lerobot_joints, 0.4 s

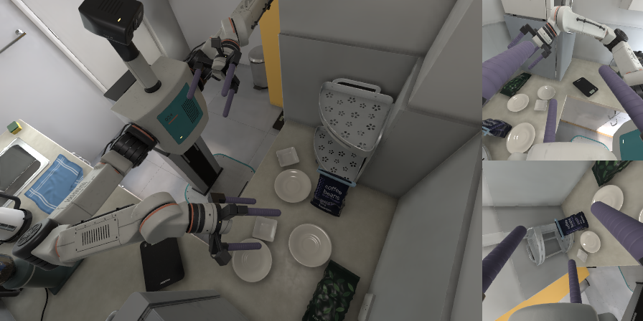R joints 139 69 64 110 -53 -60 -128, 651 -240 406, 62 48 -62, 24 -87 -44, 116. L joints 134 63 85 135 124 22 11, 404 -35 528, 26 -95 -16, -91 -29 29, 116. Torso joints 746. Camera 784 -329 974, -40 32 -86, 84 51 -21
{"right_j1.pos": 138.7, "right_j2.pos": 68.6, "right_j3.pos": 64.2, "right_j4.pos": 109.7, "right_j5.pos": -53.0, "right_j6.pos": -60.3, "right_j7.pos": -128.1, "right_grip.pos": 100, "left_j1.pos": 134.2, "left_j2.pos": 63.3, "left_j3.pos": 85.4, "left_j4.pos": 135.1, "left_j5.pos": 124.3, "left_j6.pos": 22.1, "left_j7.pos": 10.8, "left_grip.pos": 100, "t1.pos": 746.1}

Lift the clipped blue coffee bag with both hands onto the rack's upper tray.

{"right_j1.pos": 132.4, "right_j2.pos": 63.9, "right_j3.pos": 62.3, "right_j4.pos": 104.0, "right_j5.pos": -49.5, "right_j6.pos": -56.3, "right_j7.pos": -119.0, "right_grip.pos": 100, "left_j1.pos": 149.0, "left_j2.pos": 52.5, "left_j3.pos": 64.4, "left_j4.pos": 135.1, "left_j5.pos": 104.1, "left_j6.pos": 15.6, "left_j7.pos": 37.2, "left_grip.pos": 100, "t1.pos": 746.9}
